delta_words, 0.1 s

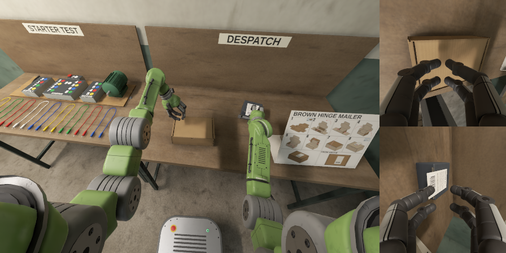R 369 607 556, 31 49 82, 13 -87 47, 26, tips 18 -21 147, 18 21 147, -18 21 146, -18 -21 147. L -51 607 538, 40 91 -5, 91 -41 -6, 6, tips 18 11 147, 18 -11 146, -18 -11 147, -18 11 147. Base. Camera 1552, 0 80 61, 100 0 0

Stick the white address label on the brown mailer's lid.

R right 6 up 1 away 1 tipaway 2 cw 2 tipleft 1 close 1t500500500i500500500m500500500r500500500 L right 0 tipaway 0 open 1t500500500i500499501m500500500r500500500 B500500500
